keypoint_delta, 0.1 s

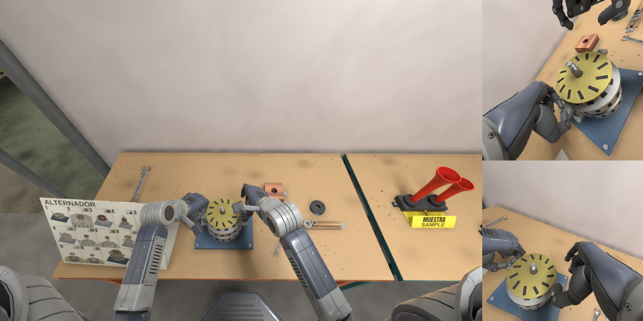R 2 612 309, -40 91 5, -1 -6 100, 33, tips 16 14 110, 15 80 110, 7 43 74, -10 40 66, -21 39 59. L -152 691 311, 0 100 0, -50 0 -87, 1, tips 20 -35 107, 18 -56 109, 7 -45 63, -10 -43 56, -22 -41 51. Base. Head 0 50. Camera 810, 0 77 64, 100 0 0

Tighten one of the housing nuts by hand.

R500500500t501500500i500500500m500500500r500500500l500500500 L500502500497499494502499502t500503500i500498500m500500500r500500500l500500500 B500500500
